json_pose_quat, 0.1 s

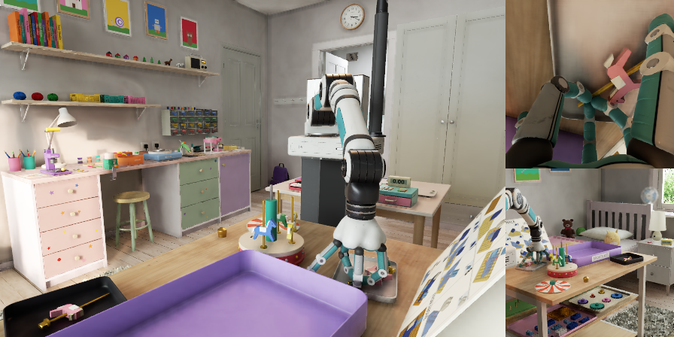R 665 357 9, 0 0 -100, 59 80 0, 3, tips 0 -8 133, 107 -35 135, 6 7 133, -7 8 134, -107 -35 134. Base. Camera 1311 545 362, -80 -58 -16, -58 81 -1
{"arm": {"position": [0.665, 0.357, 0.009], "rotation": [0.002, 0.312, 0.950, -0.002], "gripper": 0.003, "thumb": [0.000, -0.008, 0.133], "index": [0.107, -0.035, 0.135], "middle": [0.006, 0.007, 0.133], "ring": [-0.007, 0.008, 0.134], "little": [-0.107, -0.035, 0.134]}, "base": [0.000, 0.000, 0.000]}

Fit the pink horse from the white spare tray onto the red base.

{"arm": {"position": [0.665, 0.357, 0.021], "rotation": [0.000, 0.314, 0.949, 0.000], "gripper": 0.000, "thumb": [0.000, -0.005, 0.130], "index": [0.104, -0.034, 0.137], "middle": [0.003, 0.005, 0.130], "ring": [-0.004, 0.005, 0.130], "little": [-0.101, -0.033, 0.138]}}
